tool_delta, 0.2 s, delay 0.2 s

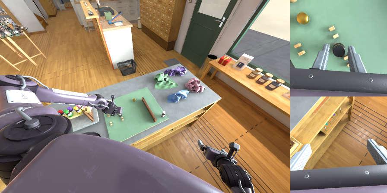R 368 602 106, 26 77 59, 91 0 -41, 110. L -222 712 390, 3 93 37, 100 0 -9, 36. Base. Camera 795, 0 79 61, 100 0 0

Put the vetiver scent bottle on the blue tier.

R500500500 L500501502500500500464 B500500500
